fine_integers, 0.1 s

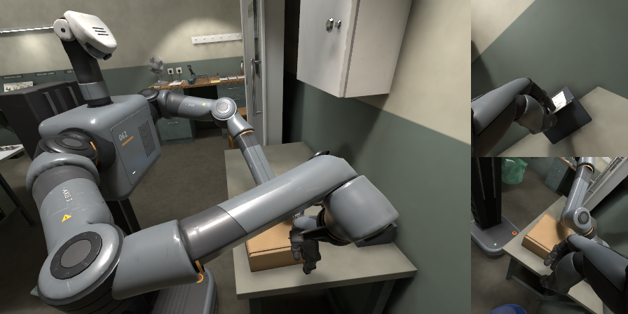R 579 -269 161, -7 -15 -99, -19 97 -13, 20, tips 17 29 124, 25 65 125, 6 65 124, -14 65 121. L 749 -51 86, 54 8 -84, -83 -14 -54, 7, tips 17 -37 123, 25 -59 125, 6 -61 124, -13 -41 59. Base. Camera 490 -583 589, -10 88 -47, 99 7 -8
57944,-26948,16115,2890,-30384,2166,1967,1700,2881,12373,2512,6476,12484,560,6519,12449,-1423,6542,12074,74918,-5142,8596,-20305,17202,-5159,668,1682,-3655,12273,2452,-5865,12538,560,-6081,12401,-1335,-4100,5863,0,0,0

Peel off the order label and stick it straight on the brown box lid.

57973,-26957,16088,2891,-30383,2165,1990,1707,2859,12376,2487,6493,12501,560,6464,12495,-1452,6557,12078,74842,-5164,8340,-20333,17252,-5095,0,1713,-4017,12223,2457,-5293,12374,560,-5931,12363,-1324,-4124,5836,5,0,4
